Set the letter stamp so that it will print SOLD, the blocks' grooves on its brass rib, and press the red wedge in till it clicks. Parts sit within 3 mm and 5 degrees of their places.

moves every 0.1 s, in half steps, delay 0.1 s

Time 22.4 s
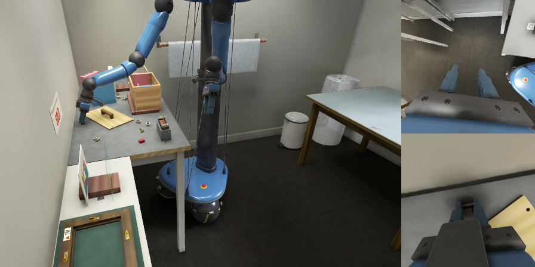C529 R334674597468594489467500595027e411598655 L515628532491587451472545585044e534613631

R543456483496516497500
R575460471494528496500
R592468465494534496500
R598478464495536494500
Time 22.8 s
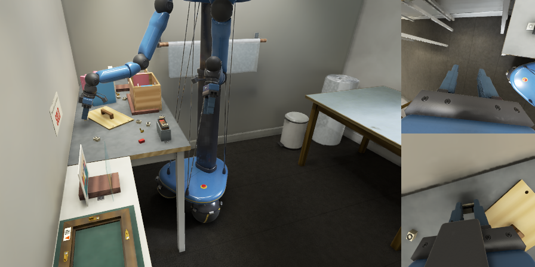C529 R346665592468594490482504598027e420602656 L515628532491587451472545585044e534613631

R601482465494536492500
R601486465495536494500
R601486465495536494500
R602486467495538494500
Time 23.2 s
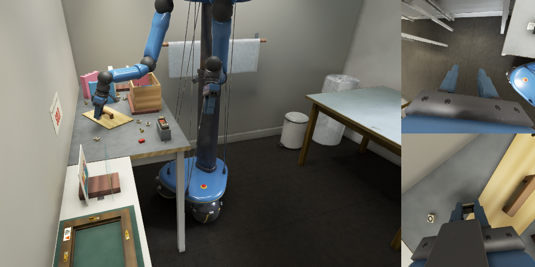C529 R369661584470595495510508599027e429605655 L516628532491587451472545585044e534613631

R602486467496538496500
R605486468497536495500
R603486469499536494500
R603486469500538496500
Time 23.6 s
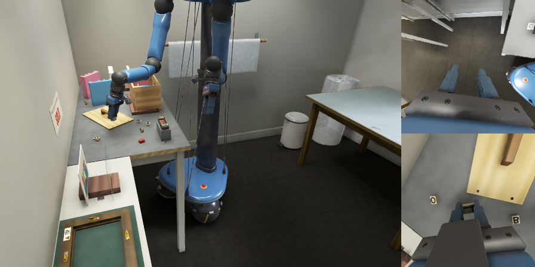C529 R389658578472596500535510593027e435605652 L516628532491587451472545585044e534613631

R604486470501538497500
R605486472501538497500
R603486473503538496500
R604484475504538496500
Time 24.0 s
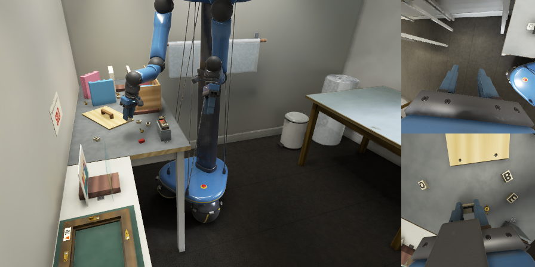C529 R412655571476597508560509579027e442602645 L515628532491587451472545585044e534613631

R603484478505538497500
R602484480506538499500
R601484483508536498500
R598484487508536498500
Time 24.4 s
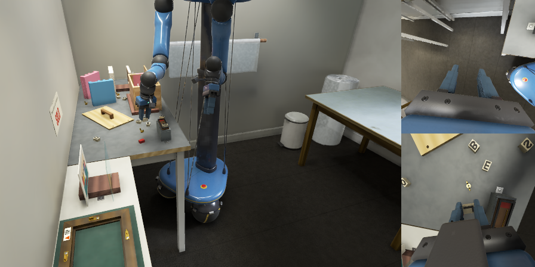C529 R435652566481596518581505558027e449596635 L516628532491587451472545585044e534613631

R589484494511534499500
R574488501511528499500
R548506503506520499500
R524520504504510500500
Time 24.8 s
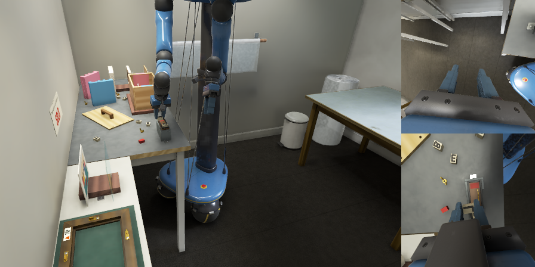C529 R455649564487595530593501537027e456588626 L516628532491587451472545585044e534613631

R508516503
hold
hold
hold
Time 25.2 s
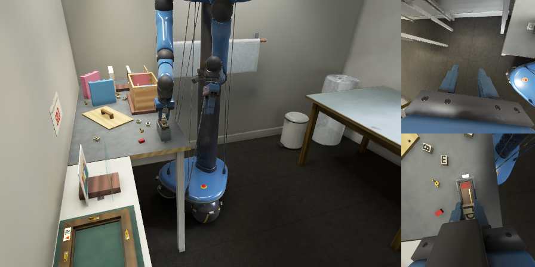C529 R458652565488594532594500533027e457586625 L515628532491587451472545585044e534613631

R500508500
R502516499
R501516497
R501514497
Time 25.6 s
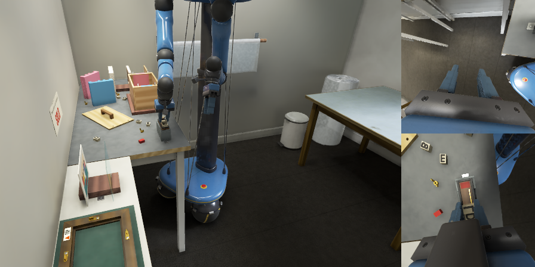C529 R459654565488594532594500533027e457586624 L516628532491587451472545585044e534613631

R500510500499500498500
R503504501
R502504499
R501504497
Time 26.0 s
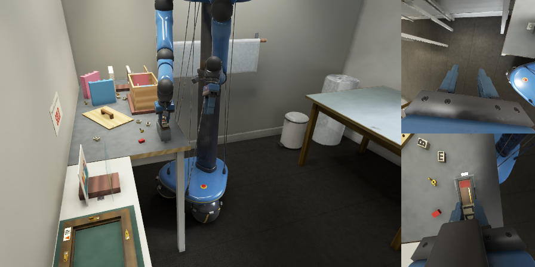C529 R459656564489594532594500533027e457585624 L515628532491587451472545585044e534613631

R501504497
R502502495
hold
R501502497
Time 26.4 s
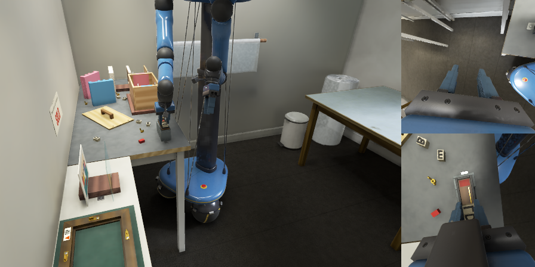C529 R459657564489594532594500533027e457583622 L516628532491587451472545585044e534613631

hold
hold
R501502497500500500517
hold
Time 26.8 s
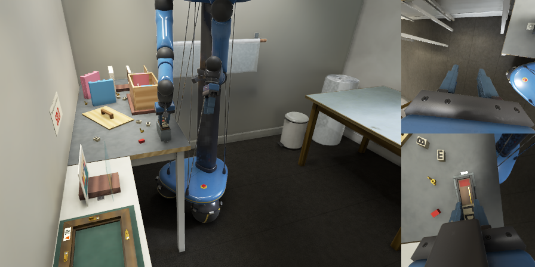C529 R459657564489594533595500533027e457583621 L515628532491587451472545585044e534613631

hold
hold
hold
hold
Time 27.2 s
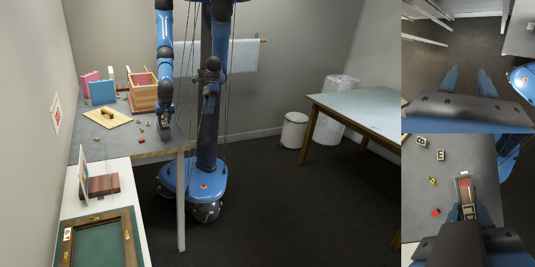C529 R459657563489594533594500533044e457583621 L516628532491587451472545585044e534614631

hold
hold
hold
hold
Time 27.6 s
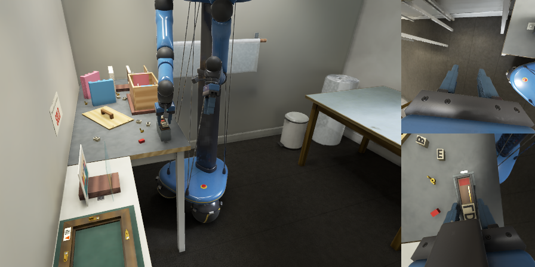C529 R459657563489594533594500533044e457583621 L516628532491587451472545585044e534613631

R496480500500496500500
R490462498498492501500
R479464497496484500500
R464474496494472501500
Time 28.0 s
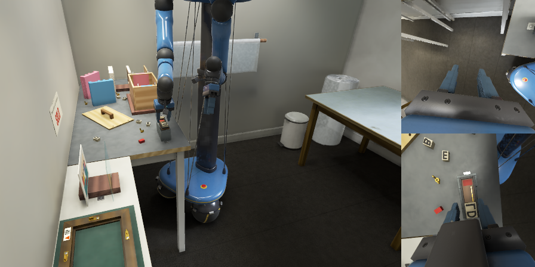C529 R457651563487595530592500539044e456586624 L516628532491587451472545585044e534613631

R455484496494466501500
R453490492494464501500
R453494490493464504500
R453498492493464504500
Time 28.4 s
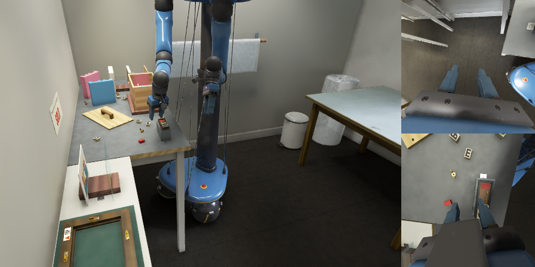C529 R448649561480596521580504560044e454590628 L516628532491587451472545585044e534613631

R454500494495464503500
R452500493495464503500
R452500493495464503500
R453502495494464505500
